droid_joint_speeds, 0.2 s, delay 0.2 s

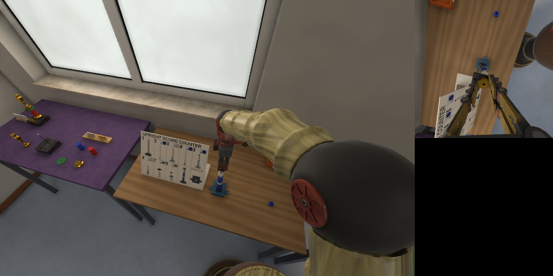R joints -42 10 23 96 0 51 -78, 437 372 315, 0 1 -100, -87 -49 0, 26. Torso joints 254. Camera 45 235 991, 56 31 -76, 48 -88 0

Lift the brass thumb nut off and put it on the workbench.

[0.00, 0.01, 0.00, -0.02, -0.01, 0.02, -2.07, 0.88, 0.000]
